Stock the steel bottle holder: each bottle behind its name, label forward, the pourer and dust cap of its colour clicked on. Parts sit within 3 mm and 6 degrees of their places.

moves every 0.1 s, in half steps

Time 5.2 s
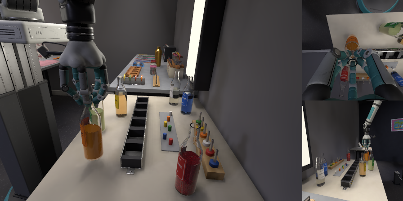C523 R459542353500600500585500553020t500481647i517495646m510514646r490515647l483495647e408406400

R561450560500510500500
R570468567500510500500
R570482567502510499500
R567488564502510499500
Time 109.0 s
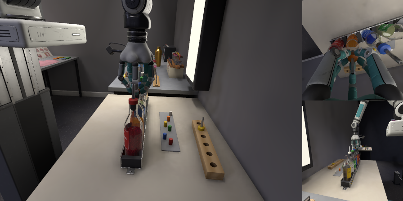C523 R489545380500600500596500528025t500479648i520494648m512517648r488516647l481494648e436396394

R496486500t500500499i500500499m500500499r500500499l500500499
R497474499t500499499i501500499m501501499r499501499l499500499
R502448499t500495499i504498499m504504499r497504500l495498499
R510424502t500492500i507497500m505507500r495508501l491497500
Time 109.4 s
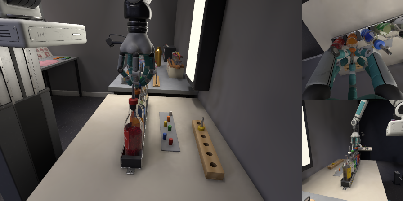C523 R490536380500600500596500528029t500476646i522493646m513518647r487518646l479493647e431393396

R535426508t500490500i509496500m506509500r493510501l489497500
R564446515i508497500m505507500r495507500
R583486517i505498500m503504500r497504500
R588524519500500500500t500499500l498499500
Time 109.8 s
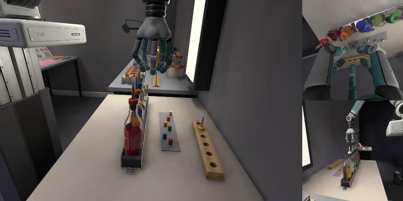C523 R504529383500600500596500528048t500468646i530490647m518526647r481525646l470491647e432393398

R587546517
R584552516
R580554516
R581554518
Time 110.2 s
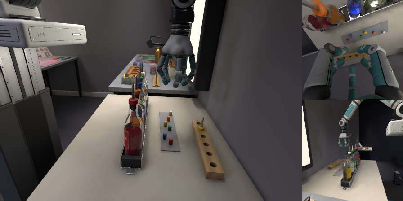C523 R524541387499600500596501528048t500468647i531490647m518526647r481526647l469490647e449406398

R581554518
R581554518
R580556516
R577560515
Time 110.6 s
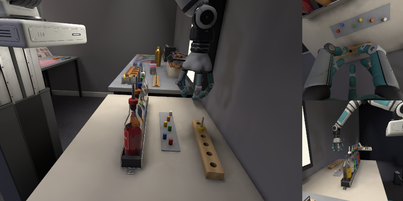C523 R542553392499600500596501528048t500468647i531490647m518526647r481526647l469490647e463423400

R570566514
R563572513
R548574509
R528568505
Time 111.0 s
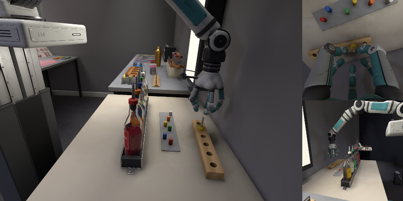C523 R555570395499600500596501528048t500468647i531490647m518526647r481526647l469490647e472445401

R513546500
R502522499
R497506499
R497500499
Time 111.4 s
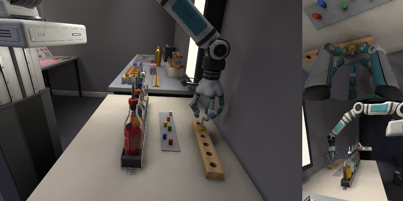C523 R557575395500600500596500528048t500468647i531490647m518526647r481526647l469490647e474452401

hold
hold
R497520499t500502500i498501500m499498500r501499500l503501500
R497546499t500505500i495502500m497496500r503496500l506502500
R497562497t500505500m497496500
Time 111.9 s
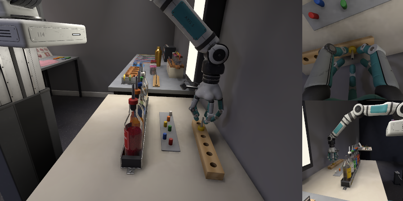C523 R557580395500600500596500528045t500470647i529491647m518525647r482525647l471491647e475457401

R498560496t500505500i495502500m497496500r503496500l506502500
R497542499t500505500i495502500m497495500r503496500l506502500
R497520499t500505500i495501500m497495500r503496500l506502500
R497506499t500505500i495501500m497495500r503496500l506502500
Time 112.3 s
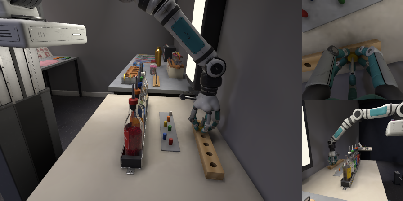C523 R557590395500600500596500528032t500476647i523493647m514519647r486520647l478493647e475465401

Rt500505500i495501500m497495500r503496500l506502500
Rt500505500i495502500m496495500r503496500l506502500
Rt500500499i499500500m498497500r503496500l506502500
Rt500500499m499500499r503496500l501500499
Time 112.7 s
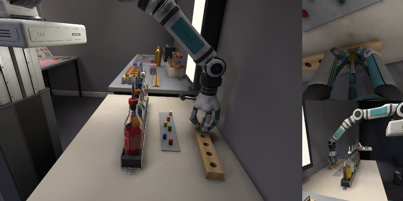C523 R557590395500600500596500528024t500479647i520493648m512516648r489516647l482494648e475465401

Rt500502499i497501498m498497498r501499499l504501498
Rt500508498i489504495m493491495r504494496l510504495
Rt500513495i482506491m489485491r508488492l517506491
R496500500t500516491i478507487m486481487r512484488l522508486
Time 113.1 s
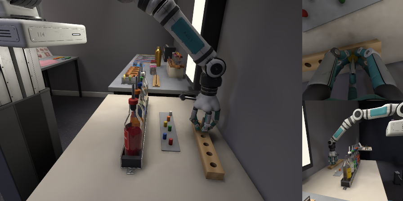C523 R557590395500600500596500528021t500481647i519494647m511515647r489514646l483494647e475465401

R497490499t500515492i479507488l522507487
R497476499
R496442500m488481487
R493412503i479506488
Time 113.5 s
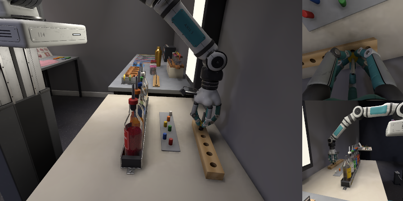C523 R557582395500600500596500528021t500481647i519494647m511515647r490514646l483495647e475459401

R487398510
R478398519
R467404533
R455414545
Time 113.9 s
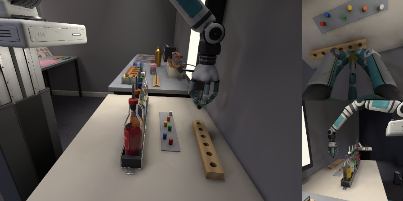C523 R551560401501600500596499528021t500481647i519494647m511515647r490514646l483495647e470438404

R444428556
R437440564
R432450568
R430458572
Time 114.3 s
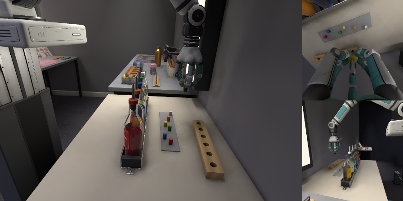C523 R537548416501600500596499528021t500481647i519494647m511515647r490514646l483495647e460420411

R430460572
R430460572
R430462572
R430462572
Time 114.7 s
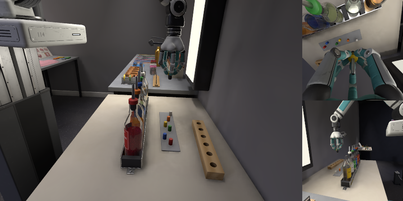C523 R521539432501600499596499528021t500481647i519494647m511515647r490514646l483495647e450407418

R430460572
R430460572
R430462572
R430466572
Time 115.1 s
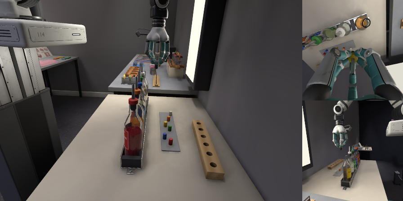C523 R506531449501600499596499528021t500481647i519494647m511515647r490514646l483495647e438398424

R428476573
R431490571
R447516553
R467536533
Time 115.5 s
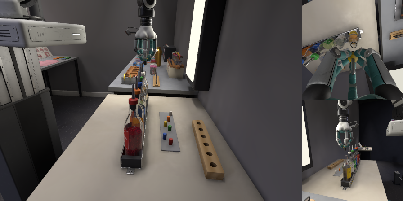C523 R493532462501600499596500528021t500481647i519494647m511515647r490514646l483495647e430395430

R482532515
R493516503
R497506497
hold
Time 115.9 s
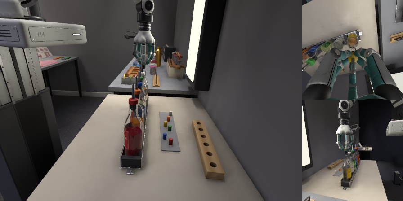C523 R492536464500600500596500528021t500481647i519494647m511515647r490514646l483495647e432397432

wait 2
R497500499
R497504497
R495508498
R494508496
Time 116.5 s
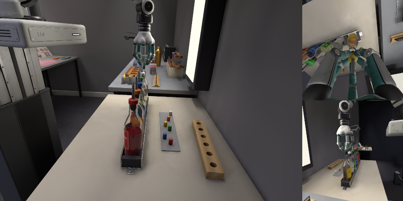C523 R492537464500600500596500528021t500481647i519494647m511515647r490514646l483495647e433397432

R497508497
R497510497
R497510499
R497508499
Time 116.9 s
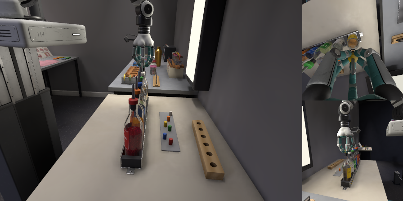C523 R491540463500600500596500528021t500481647i519494647m511515647r490514646l483495647e434398433

R497508499
R497508497
R498510496
R499510498
